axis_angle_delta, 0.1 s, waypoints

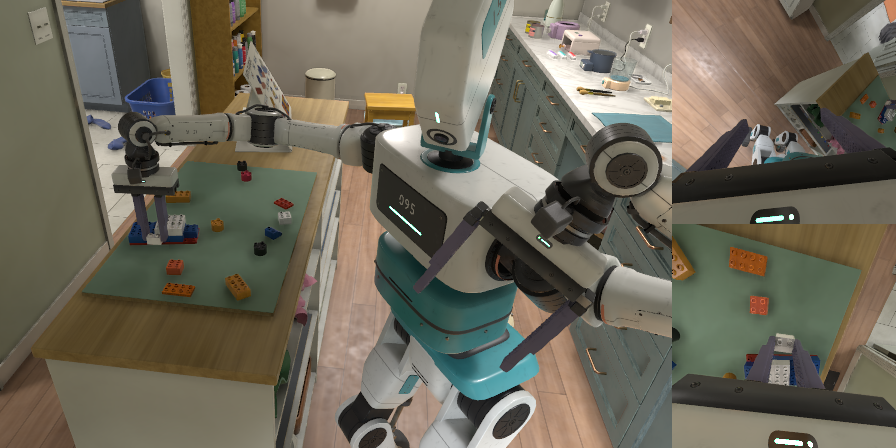R 516 -450 72, 0 0 -100, 88 -48 0, 30. L 250 285 322, 35 -25 -90, 40 -83 39, 128. Base. Camera 637 645 770, -40 -74 -53, -89 45 4

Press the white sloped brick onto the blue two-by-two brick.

right position: -1.2 -0.6 2.4; rotation: 0.00 0.00 -1.00 13.2; gripper: 2.0
left position: 0.0 -0.1 0.0; rotation: 0.39 0.07 -0.92 0.9
base: -0.1 0.0 0.0
